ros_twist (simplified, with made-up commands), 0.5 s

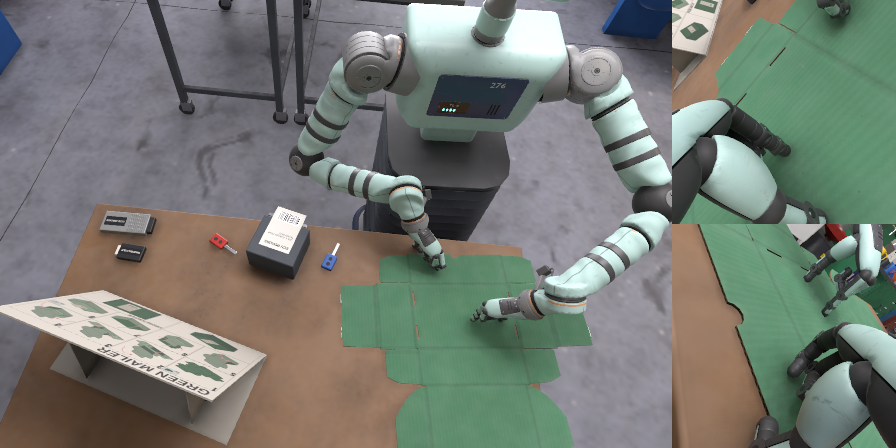R 327 -52 -1, 8 6 -100, 79 61 10, 25, tips 14 13 90, 13 66 91, 5 36 62. L 479 76 15, 0 0 -100, -4 100 0, 35, tips 12 -6 106, 12 -70 108, 5 -38 53. Base. Camera 849 -314 1023, -52 2 -86, -3 100 4

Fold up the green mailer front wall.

right_twist: {linear: {x: 0.009, y: -0.001, z: 0.003}, angular: {x: 0.05, y: -0.05, z: 0.00}}
right_gripper: {position: 0.025}
right_thumb: {thumb_x: 0.001, thumb_y: -0.002, thumb_z: 0.002}
right_index: {index_x: 0.000, index_y: 0.000, index_z: 0.000}
right_middle: {middle_x: 0.000, middle_y: 0.000, middle_z: 0.000}
left_twist: {linear: {x: 0.000, y: -0.001, z: 0.000}, angular: {x: 0.00, y: 0.00, z: 0.00}}
left_gripper: {position: 0.032}
left_thumb: {thumb_x: 0.001, thumb_y: -0.008, thumb_z: 0.000}
left_index: {index_x: 0.001, index_y: 0.007, index_z: 0.000}
left_middle: {middle_x: 0.000, middle_y: 0.000, middle_z: 0.000}
cmd_vel: {linear: {x: 0.000, y: 0.000}, angular: {z: 0.000}}
